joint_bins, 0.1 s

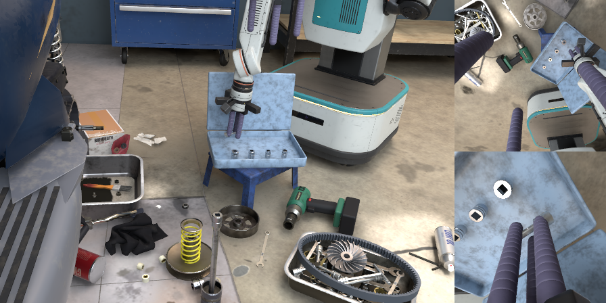R joints 122 -17 8 96 0 -27 -21, 580 -98 197, 4 -7 -100, 79 -61 7, 18. L joints 135 -6 15 54 23 -97 46, 729 85 589, 0 0 -100, 0 -100 0, 116. Torso joints 167. Camera 1700 626 862, -73 -48 -48, -59 81 7

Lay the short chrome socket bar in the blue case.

126 128 127 126 128 129 128 27 128 128 128 128 128 128 128 255 128
